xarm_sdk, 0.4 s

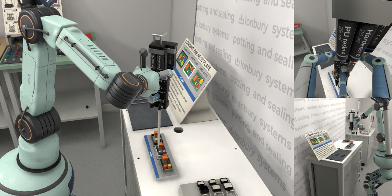R 388 -73 378, 54 78 -31, 69 -63 -36, 75, tips 0 -29 146, 27 33 145, -56 33 146. Base. Camera 185 -920 845, 17 83 -53, 98 -20 0
arm.set_servo_cartesian([387.7, -72.7, 378.4, -130.7, -61.3, 2.3])
arm.set_gripper_position(448)
arm.move_thumb(0.0, -29.1, 146.1)
arm.move_index(26.7, 32.5, 144.9)
arm.move_middle(-56.4, 32.7, 146.3)
base.move(0.0, 0.0, 0.0)

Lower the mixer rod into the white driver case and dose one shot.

arm.set_servo_cartesian([389.2, -69.8, 379.2, -130.7, -61.6, 2.3])
arm.set_gripper_position(359)
arm.move_thumb(0.0, -4.7, 134.9)
arm.move_index(11.6, -0.6, 135.1)
arm.move_middle(-56.7, 32.7, 146.5)
base.move(-0.1, 0.2, 0.0)
